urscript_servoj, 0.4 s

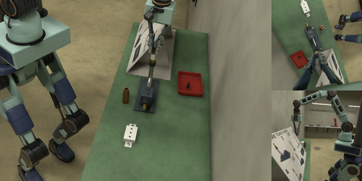R joints -12 27 23 92 -11 64 -76, 477 246 194, 0 0 -100, -91 -40 0, 11. Torso joints 338. Base. Camera 983 -537 828, -43 60 -68, 76 64 8
servoj([-0.2028, 0.4725, 0.4049, 1.6004, -0.1990, 1.1152, -1.3305])
rq_move(235)
set_torso([0.338])
set_base([0.000, 0.000, 0.0000])

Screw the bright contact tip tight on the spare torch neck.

servoj([-0.3302, 0.4568, 0.2338, 1.5969, -0.1116, 1.0970, -0.5368])
rq_move(255)
